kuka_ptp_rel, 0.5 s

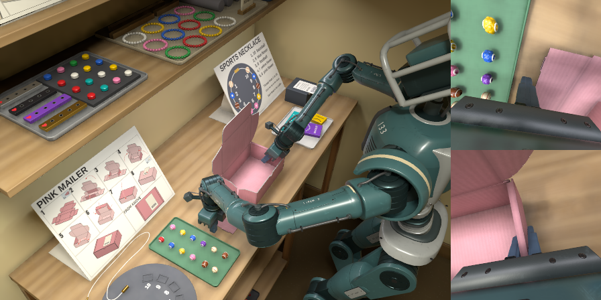R joints 86 21 -123 95 47 -54 97, 516 -88 20, 48 1 -88, 1 -100 0, 9. L joints 77 47 -103 79 85 -66 37, 503 309 12, 0 1 -100, 5 -100 -1, 0. Torso joints 425. Base. Camera 30 980 1098, 40 -63 -66, -84 -54 0

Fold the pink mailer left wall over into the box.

R: PTP_REL {A1 0.07, A2 0.04, A3 -0.02, A4 0.26, A5 -0.17, A6 -0.16, A7 0.22}
R: GRIP(7.7)
L: PTP_REL {A1 -4.71, A2 5.32, A3 8.90, A4 -2.78, A5 15.96, A6 3.28, A7 -16.89}
